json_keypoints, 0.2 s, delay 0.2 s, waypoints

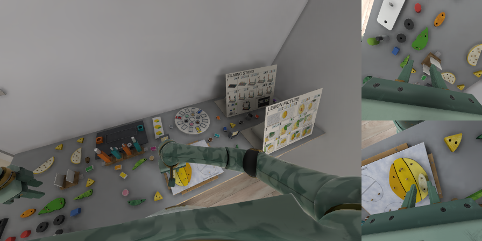R 308 -2 57, 1 -1 -100, -14 99 -1, 28. L 284 522 139, -1 -2 -100, 80 60 -2, 43. Base. Head -8 50. Camera 113 -10 667, 64 -9 -77, -14 -99 0
{"right": {"points": [307.6, -1.1, 176.7, 311.7, -25.4, 56.9, 305.0, 21.7, 56.5]}, "left": {"points": [284.8, 523.7, 258.8, 309.0, 540.7, 138.3, 258.5, 503.1, 139.3]}, "base": [0.0, 0.0, 0.000], "head": [-0.141, 0.874]}

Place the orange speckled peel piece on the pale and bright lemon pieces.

{"right": {"points": [309.2, -27.6, 205.4, 313.1, -51.6, 85.5, 306.7, -4.4, 85.3]}, "left": {"points": [265.5, 576.0, 236.3, 292.9, 589.7, 116.0, 235.7, 561.0, 116.7]}, "base": [0.0, 0.3, -0.001], "head": [-0.144, 0.875]}
